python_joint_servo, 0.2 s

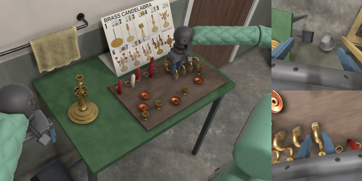R joints 108 62 -104 118 -82 88 -124, 671 -320 67, 0 0 -100, 2 100 0, 29. L joints 158 79 -125 123 117 -110 44, 499 470 301, 0 0 -100, 0 100 0, 110. Torso joints 441. Base. Camera 21 532 1019, 50 -46 -74, -62 -79 7
right.servo_j([1.882, 1.086, -1.808, 2.052, -1.430, 1.539, -2.171])
right.gripper.move(0.029)
left.servo_j([2.756, 1.387, -2.189, 2.141, 2.040, -1.926, 0.776])
left.gripper.move(0.110)
torso.move(0.441)
base.move(0.000, 0.000, 0.000)

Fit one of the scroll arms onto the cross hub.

right.servo_j([1.875, 1.087, -1.809, 2.053, -1.437, 1.533, -2.170])
